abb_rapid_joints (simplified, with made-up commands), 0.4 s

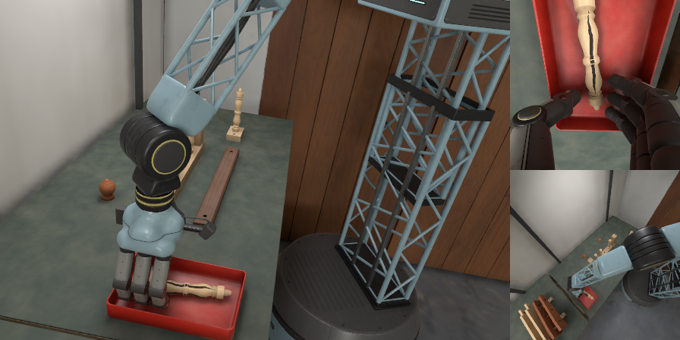R joints -35 88 -8 56 13 37 -41, 752 426 28, 1 0 -100, 41 91 0, 42, tips 0 -35 175, 30 29 178, 0 30 178, -30 29 178. Torso joints 809. Camera 772 954 571, -28 -83 -49, -96 25 13
MoveAbsJ [-35.4,87.5,-7.6,56.1,12.6,36.6,-41.1], v10, fine, tool0;
g_MoveTo 41.9;
Set_thumb [0.0,-34.9,175.5];
Set_index [30.3,29.2,177.8];
Set_middle [0.0,30.3,178.4];
Set_ring [-30.3,29.4,178.0];
Set_torso [808.8];

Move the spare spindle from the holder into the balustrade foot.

g_MoveTo 40.0;
Set_thumb [0.0,-32.7,175.6];
Set_index [30.3,30.0,177.8];
Set_middle [0.0,30.7,178.4];
Set_ring [-30.3,29.3,177.9];
